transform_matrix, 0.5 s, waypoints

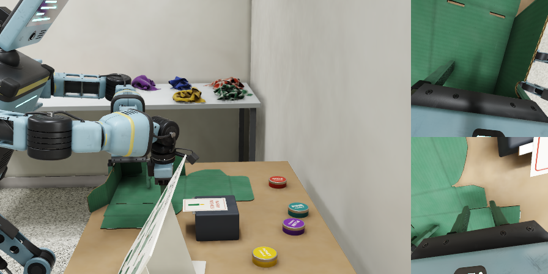R 607 -173 47, 0 12 -99, 3 -99 -12, 45. L 474 6 16, 1 -29 -96, -100 -1 -1, 108. Base. Camera 729 -1391 582, -1 96 -28, 100 0 -1
right matrix: 1.000 0.028 0.003 0.607 0.027 -0.993 0.117 -0.173 0.006 -0.117 -0.993 0.047; gripper: 0.045
left matrix: 0.006 -1.000 0.014 0.474 -0.958 -0.010 -0.285 0.006 0.285 -0.011 -0.958 0.016; gripper: 0.108
base: 0.000 0.000 0.000

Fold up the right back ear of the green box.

right matrix: 1.000 0.030 0.000 0.613 0.030 -0.993 0.116 -0.174 0.004 -0.116 -0.993 0.034
left matrix: 0.019 -0.999 -0.029 0.475 -0.961 -0.011 -0.277 0.007 0.276 0.033 -0.961 0.002; gripper: 0.110
